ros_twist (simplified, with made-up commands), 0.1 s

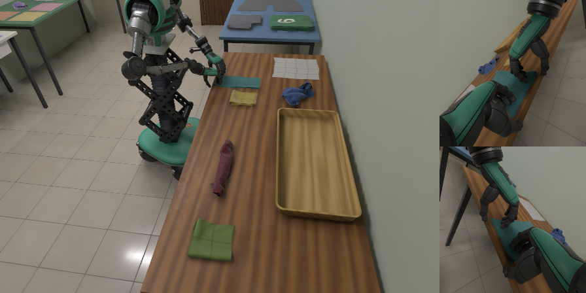R 340 -118 791, 17 13 -98, 77 60 21, 38, tips 15 20 124, 21 73 125, 4 74 126, -13 74 122, -27 76 109. L 344 -11 792, 16 -13 -98, -77 60 -21, 40, tips 15 -20 125, 21 -74 126, 4 -74 126, -12 -75 122, -28 -77 109. Base. Camera 627 -1676 1680, -13 74 -66, 99 14 -3

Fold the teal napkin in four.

right_twist: {linear: {x: -0.001, y: -0.003, z: -0.006}, angular: {x: 0.00, y: 0.00, z: 0.00}}
right_gripper: {position: 0.039}
right_thumb: {thumb_x: 0.000, thumb_y: 0.000, thumb_z: 0.000}
right_index: {index_x: 0.000, index_y: 0.000, index_z: 0.000}
right_middle: {middle_x: 0.000, middle_y: 0.000, middle_z: 0.000}
right_ring: {ring_x: 0.000, ring_y: 0.000, ring_z: 0.000}
right_little: {little_x: 0.000, little_y: 0.000, little_z: 0.000}
left_twist: {linear: {x: -0.002, y: -0.002, z: -0.018}, angular: {x: 0.00, y: 0.00, z: 0.00}}
left_gripper: {position: 0.040}
left_thumb: {thumb_x: 0.000, thumb_y: 0.000, thumb_z: 0.000}
left_index: {index_x: 0.000, index_y: 0.000, index_z: 0.000}
left_middle: {middle_x: 0.000, middle_y: 0.000, middle_z: 0.000}
left_ring: {ring_x: 0.000, ring_y: 0.000, ring_z: 0.000}
left_little: {little_x: 0.000, little_y: 0.000, little_z: 0.000}
cmd_vel: {linear: {x: 0.000, y: 0.000}, angular: {z: 0.00}}
